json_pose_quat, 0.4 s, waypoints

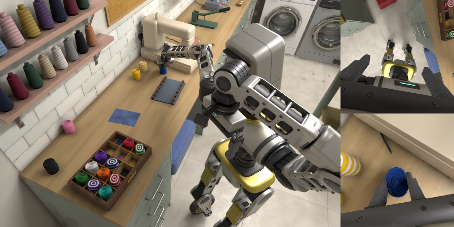R -50 -856 60, -11 -53 -84, -98 20 0, 36. L 267 82 482, 0 0 -100, 0 -100 0, 110. Base. Camera 582 379 993, -34 -61 -71, -88 48 1
{"right": {"position": [-0.050, -0.856, 0.060], "rotation": [0.221, 0.608, -0.741, 0.180], "gripper": 0.036}, "left": {"position": [0.267, 0.082, 0.482], "rotation": [0.000, 1.000, 0.000, 0.000], "gripper": 0.110}, "base": [0.000, 0.000, 0.000]}

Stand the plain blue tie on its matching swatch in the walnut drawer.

{"right": {"position": [-0.017, -0.825, 0.094], "rotation": [0.210, 0.637, -0.720, 0.181]}, "left": {"position": [0.267, 0.083, 0.483]}}
